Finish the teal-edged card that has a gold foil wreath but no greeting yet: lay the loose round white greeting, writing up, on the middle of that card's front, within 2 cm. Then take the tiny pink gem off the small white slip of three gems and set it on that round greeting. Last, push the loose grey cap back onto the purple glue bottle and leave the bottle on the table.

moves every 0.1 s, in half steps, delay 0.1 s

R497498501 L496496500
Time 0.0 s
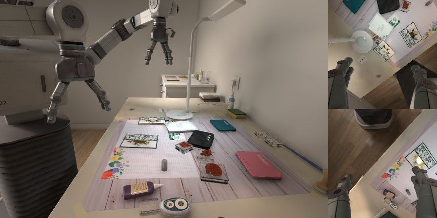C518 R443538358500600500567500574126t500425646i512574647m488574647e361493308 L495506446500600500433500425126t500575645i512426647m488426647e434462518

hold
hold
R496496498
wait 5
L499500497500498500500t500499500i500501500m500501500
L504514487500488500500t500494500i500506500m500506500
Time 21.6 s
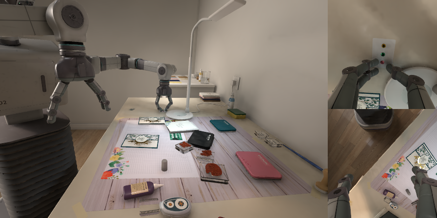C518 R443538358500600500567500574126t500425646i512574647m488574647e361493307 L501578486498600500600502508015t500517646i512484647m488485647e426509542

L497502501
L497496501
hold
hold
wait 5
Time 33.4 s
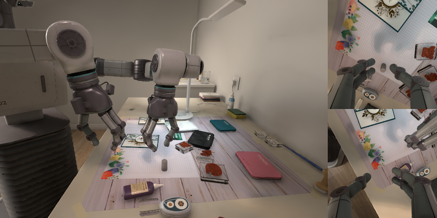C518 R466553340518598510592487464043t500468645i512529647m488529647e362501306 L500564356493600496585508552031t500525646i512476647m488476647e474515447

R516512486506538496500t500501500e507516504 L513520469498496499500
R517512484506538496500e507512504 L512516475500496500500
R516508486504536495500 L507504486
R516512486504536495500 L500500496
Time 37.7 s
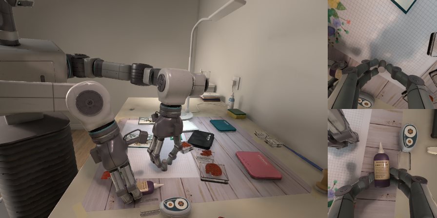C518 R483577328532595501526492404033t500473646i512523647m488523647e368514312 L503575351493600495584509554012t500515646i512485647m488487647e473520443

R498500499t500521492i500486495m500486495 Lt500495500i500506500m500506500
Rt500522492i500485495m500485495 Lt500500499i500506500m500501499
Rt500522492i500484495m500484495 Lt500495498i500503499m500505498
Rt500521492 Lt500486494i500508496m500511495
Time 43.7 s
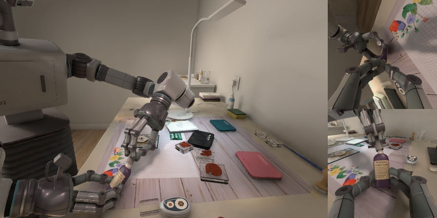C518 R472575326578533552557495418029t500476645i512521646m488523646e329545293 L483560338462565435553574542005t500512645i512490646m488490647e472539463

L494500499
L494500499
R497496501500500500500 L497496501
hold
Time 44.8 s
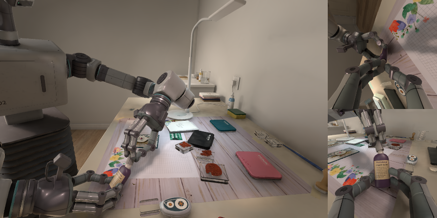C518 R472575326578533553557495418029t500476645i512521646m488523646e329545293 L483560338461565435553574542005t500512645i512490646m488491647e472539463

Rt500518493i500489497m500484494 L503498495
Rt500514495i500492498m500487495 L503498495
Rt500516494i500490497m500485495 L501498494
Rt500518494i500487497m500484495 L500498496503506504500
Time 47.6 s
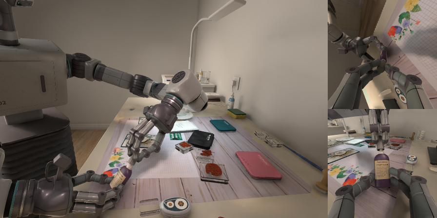C518 R472575326578533553557495418029t500476645i512522646m488523646e329545293 L486560338450567446553573543004t500512645i512490646m488491647e472537455

L489498508487484489500
L491498505489486490500
hold
Rt500515494i500490497m500486495 L496498503
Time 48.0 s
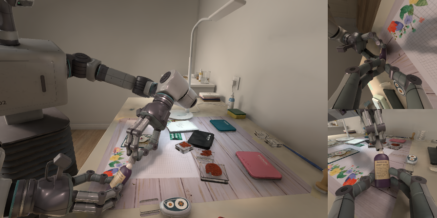C518 R471575326578533553557495418029t500476645i512522646m488523646e329545293 L484560339462565435553573542004t500512645i512490646m488491647e472539464

Rt500517494i500489497m500484495
Rt500514496i500491498m500486496
Rt500517494i500489497m500484495
Rt500519493i500487496m500482494 L496498500
Rt500521492i500486495 L494500499
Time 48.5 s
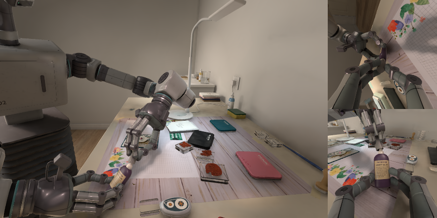C518 R472575326578533553557495418029t500476645i512521646m488523646e329545293 L484560339462565435553573542004t500512645i512490646m488491647e472539464

L494502499
Ri500487496 L495500497
hold
L496498500
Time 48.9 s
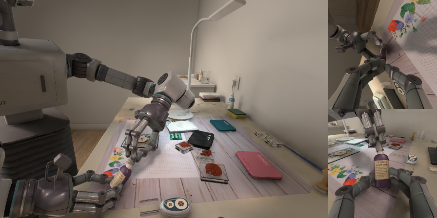C518 R471575326578534553557495418029t500476645i512521646m488523646e329545293 L484560339462565435553573542004t500512645i512490646m488491647e472539463

L496500500
L496500500
L494500499
L494500499
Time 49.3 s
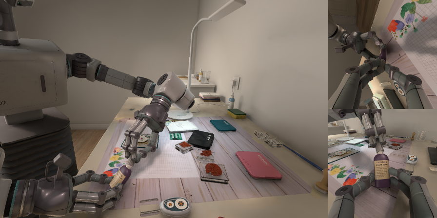C518 R471575326578534553557495418029t500476645i512521646m488523646e329545293 L484561338462565435553573542004t500512645i512490646m488491647e472539463

L496500498
R497496501 L497496501
hold
hold
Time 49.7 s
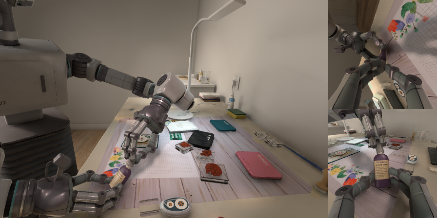C518 R471575326578533553557495418029t500476645i512521646m488523646e329545293 L483561338462565435553573542004t500512645i512490646m488491647e472539463

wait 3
L498498499
L500498496
L501498494
L503498495
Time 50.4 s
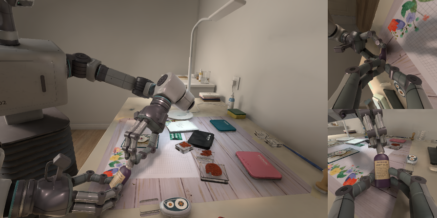C518 R471575326578533552557495418029t500476645i512521646m488523646e329545293 L484561337462565435553573542004t500512645i512490646m488491647e472539462

Rt500514495i500491497m500486495 L502498496505506504500
Rt500515495 L500498496509512509500
Rt500517494i500489497m500484495 L499498493511514510500
Rt500519493i500487496m500482494 L501498494513514511500
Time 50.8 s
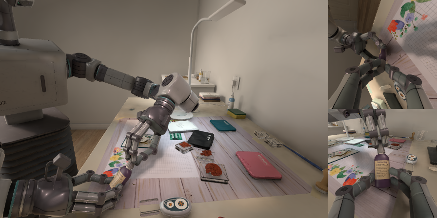C518 R471575326578533552557495418029t500476645i512522646m488523646e329545293 L484562336454566441552574542004t500512645i512490646m488491647e472538455

Rt500514496i500491498m500486496 L499500497513514509500
Rt500516495i500489497m500485495 L496498498510512507500
Rt500518493i500488496m500483494 L494498499506508505500
Rt500517494i500489497m500484495 L493498501505506504500
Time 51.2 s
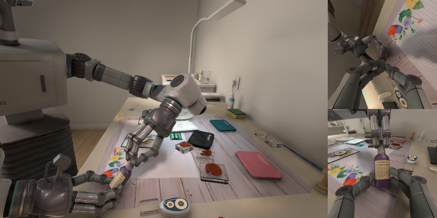C518 R471575326578533552557495418029t500476645i512522646m488523646e329545293 L484562336445567451552574543004t500512645i512490646m488491647e471536447

Rt500518493i500488496m500483494
Rt500520492i500486496m500481493
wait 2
Ri500487496 L496500500t500477488i500518492m500521490
L492504498t500476487i500519491m500521489
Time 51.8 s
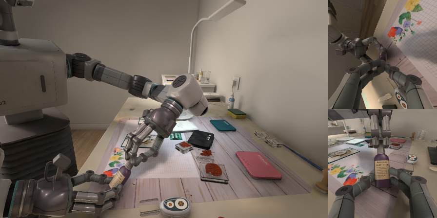C518 R471575326578533553557495418029t500477645i512521646m488523646e329545293 L484562336443567452551574543004t500512645i512490646m488491647e471535446

L490506497
L488508497
L489510495
L489510495
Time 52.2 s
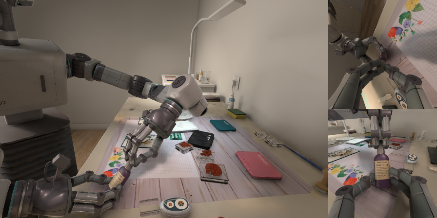C518 R471575326578534553557495418028t500477645i512521646m488523646e328545293 L484562336444567452551574543004t500512645i512490646m488491646e471536446

L487510494
L487510494
L487510496
L487512496
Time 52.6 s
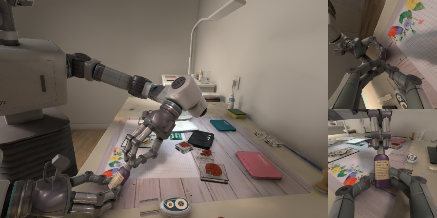C518 R471575326578534552557495418028t500477645i512521646m488523646e328545293 L483563336444567452551574543004t500512645i512490646m488491646e471536446

L486514493
L486514493
L484516492t500475486m500520490
hold
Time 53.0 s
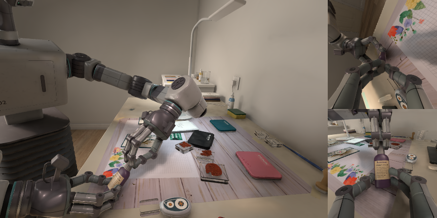C518 R471575326578534552557495418028t500477645i512521646m488523646e328545293 L483563335444567452551574543004t500512645i512490646m488491646e471536446

L483516494
L482518491
L482520491
L480520490
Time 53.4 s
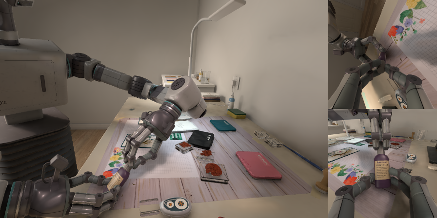C518 R470575325578534552557495418028t500477645i512521646m488523646e328545293 L483563335444567451551574543004t500511645i512490646m488491646e471536446

L480520490
L480522490
L480522490
L478522489
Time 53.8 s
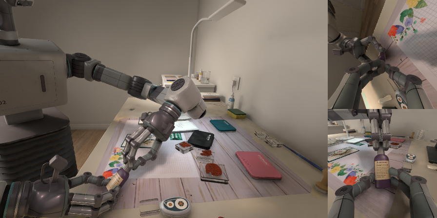C518 R470575325578534552557495418028t500477644i512521646m488523646e328545293 L483564335444567451551575543004t500511645i512490645m488491646e471537445

L477522489
R497498501500500500500i500485495m500483495 L497498501500500500500
R499498502 L496498503503502499500
hold
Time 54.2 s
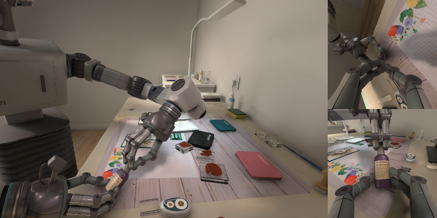C518 R470575325578534552557495418028t500477644i512521646m488523646e327545293 L483564335443567452551575543004t500512645i512490646m488491646e471537445

L495498502501500498500
R501498503
hold
L495500502t500478488i500518492m500519491
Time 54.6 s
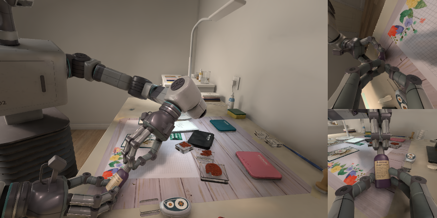C518 R470575325578534552557495418028t500477644i512521646m488524646e327545293 L483564335444567452551574543004t500512645i512490646m488491646e471536446

R499498502 Lt500489496i500508497m500509497
Lt500501500i500499500m500500501
Lm500499500
L495502502t500501500i500498500m500498500
Lt500501499i500498500m500498499
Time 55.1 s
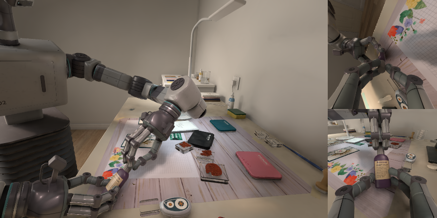C518 R470575325578534552557495418028t500477644i512521646m488524646e327545293 L483564335444567452551574543008t500514645i512488646m488489646e471536446

Lt500503499i500496500m500496500
Lt500510500i500489500m500487500
Lt500512500i500489500m500485500
Rt500516495i500489497m500485496 Lt500508501
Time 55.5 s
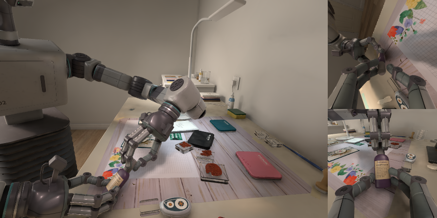C518 R470575325578534552557495418028t500477644i512521646m488524646e327545293 L482564335444567452551574543026t500522645i512480646m488479646e471537446

Rt500513496i500491497m500487496 Lt500503500m500496500
hold
L499496502m500502500
L504488506
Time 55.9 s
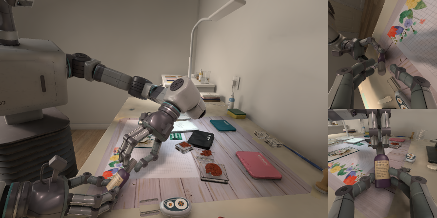C518 R470575325578534552557495418029t500476645i512521646m488524646e327545293 L482564335444567452551574543033t500525645i512476646m488475646e471537446

L512478512
L517466524
L521456535
L515450552
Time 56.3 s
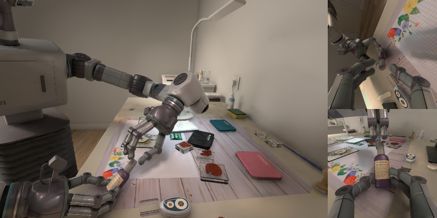C518 R470575325578534552557495418029t500476645i512521646m488524646e327545293 L486558340444567452551574544032t500525645i512476646m488476646e472534449

L504452569
R501490503499502502500 L495462573
R505480504497504505500 L489470568
R509476504495506511500 L487476554
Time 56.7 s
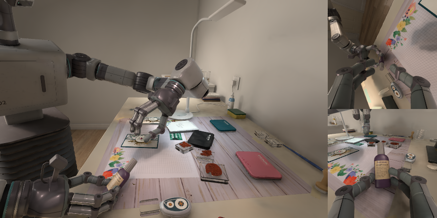C518 R471574325578536551556495417029t500476645i512521646m488524646e328543292 L486550354444567452552574543032t500525645i512476646m488476646e474533462

R513482506491510518500 L489482541502502501500
R516488508489514523500 L492488525
R519490507487518527500
R519490507485520531500
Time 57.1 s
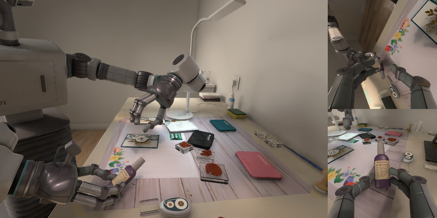C518 R474572326575552540548497413029t500476645i512521646m488524646e334532291 L485548360444568453552574544032t500525645i512476646m488476646e474532468

R516492508485520531500e552454512
R515492505484520528500t500515495e554458517
R515492505484518528500t500514495
R517492506485518531500
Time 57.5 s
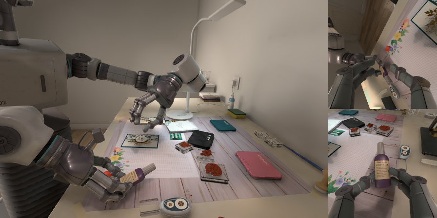C518 R478571327566572523536496407029t500476645i512521646m488524646e345523294 L485548360443568453552574544032t500525645i512476646m488476646e474532468

R516494508486518529500
R516498508488516525500t500516495i500490497m500486496
R513502506490512520500t500514495i500491497m500487496
R509510504494508513500 L496496500
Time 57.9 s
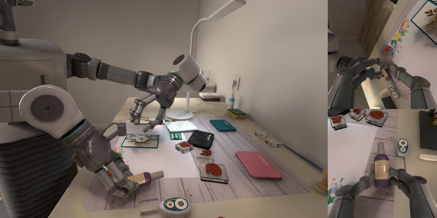C518 R482572328553584509527493404029t500476645i512521646m488524646e356517301 L485548360443568453552574544032t500525645i512476646m488476646e474532468

R504520502
R500518500
hold
hold
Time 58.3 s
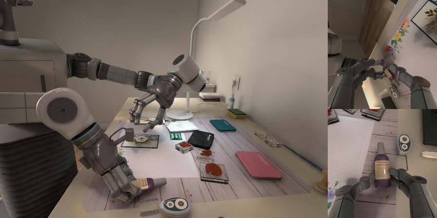C518 R483575328551586507525493403029t500476645i512521646m488524646e358518302 L485548360443568453552574544032t500525645i512476646m488476646e474532468

hold
R497498501
R498500499
R496502498
R496502500
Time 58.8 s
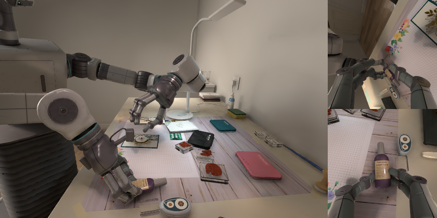C518 R483576328551586507525493403029t500476645i512521646m488524646e358519303 L485548360443568453552574544032t500525645i512476646m488476646e474532468

R497502501
R497502501e508498506
R497504501
R497496501
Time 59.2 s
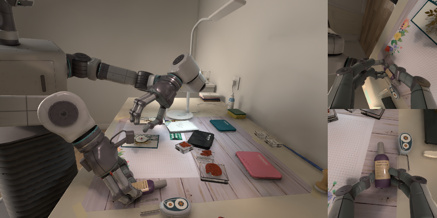C518 R483577328551586507525493403029t500476645i512521646m488523646e358518303 L485548360443568453552574544032t500525645i512476646m488476646e474532468

hold
hold
hold
R496496500
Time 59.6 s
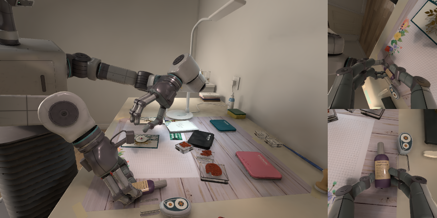C518 R483577328551586507525493403029t500476645i512521646m488523646e359518303 L485548360443568453552574544032t500525645i512476646m488476646e474532468

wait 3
Rt500512496i500493498m500490497
Rt500504499i500497500m500496499
Rt500499500i500501500m500501500
Rt500499500i500501500m500501500
Rt500498500i500502500m500502500
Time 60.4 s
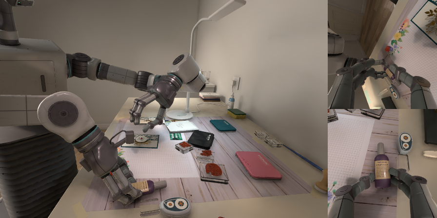C518 R483577328551586507525493403031t500475645i512522646m488525646e358518303 L485548360443568453552574544032t500525645i512476646m488476646e474532468

Rt500498500i500503500m500502500
Rt500496500i500506500m500504500
Rt500496500
Ri500504500
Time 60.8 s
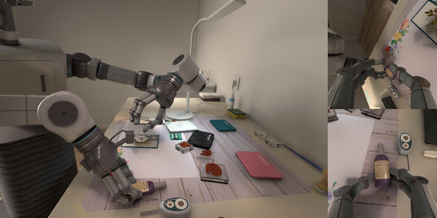C518 R483577328551586507525493403038t500472645i512526646m488528646e358518303 L485548360443568453552574544032t500525645i512476646m488476646e474532468

hold
R497496501
R497488501i500501500
R496476500
R492462498
